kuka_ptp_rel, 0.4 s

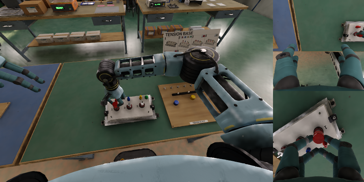R joints 89 6 -98 89 -91 82 -158, 407 64 95, 0 0 -100, 47 88 0, 20, tips 19 -18 130, 19 18 131, -19 6 126, -19 -5 126. L joints 107 80 -78 113 -75 115 -53, 378 362 310, 0 0 -100, 0 -100 0, 112, tips 19 66 131, 19 -66 131, -19 -66 131, -19 66 131. Torso joints 689. Base. Camera 126 -7 571, 57 -8 -82, -13 -99 0

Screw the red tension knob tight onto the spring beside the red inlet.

R: PTP_REL {A1 -0.05, A2 1.85, A3 0.04, A4 3.66, A5 -0.66, A6 0.06, A7 39.01}
R: GRIP(4.9)
R: SET_thumb({thumb_x 0.0, thumb_y -3.3, thumb_z 2.8})
R: SET_index({index_x 0.0, index_y 5.1, index_z 4.1})
R: SET_middle({middle_x 0.0, middle_y 6.2, middle_z 4.8})
R: SET_ring({ring_x 0.0, ring_y -6.3, ring_z 5.2})
L: PTP_REL {A1 0.00, A2 0.05, A3 0.00, A4 0.01, A5 0.00, A6 -0.01, A7 -0.04}
